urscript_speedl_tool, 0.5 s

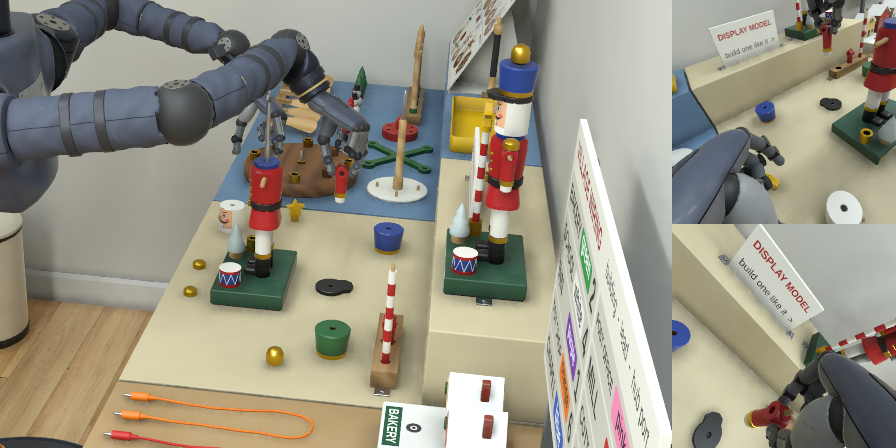R 51 729 1774, -2 98 -20, 100 0 -9, 9, tips 15 29 124, 15 61 125, 7 45 63, -10 42 56, -21 42 51. L -112 812 2044, -16 90 -41, -93 1 37, 46, tips 15 -5 124, 15 -88 125, 6 -43 74, -10 -40 66, -22 -39 59. Base. Camera 953, 2 42 90, 100 -5 0

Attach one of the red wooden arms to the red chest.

speedl(in_tool([0.094, -0.201, -0.027, -0.02, 0.00, -0.01]), a=5) # right
rq_move(255) # right
set_thumb([0.000, 0.000, 0.000]) # right
set_index([0.000, 0.000, 0.000]) # right
set_middle([0.000, 0.000, 0.000]) # right
set_ring([0.000, 0.000, 0.000]) # right
set_little([0.000, 0.000, 0.000]) # right
speedl(in_tool([0.000, 0.000, 0.000, 0.00, 0.00, 0.00]), a=5) # left
rq_move(132) # left
set_thumb([0.000, 0.000, 0.000]) # left
set_index([0.000, 0.000, 0.000]) # left
set_middle([0.000, 0.000, 0.000]) # left
set_ring([0.000, 0.000, 0.000]) # left
set_little([0.000, 0.000, 0.000]) # left
set_base([0.000, 0.000, 0.000])
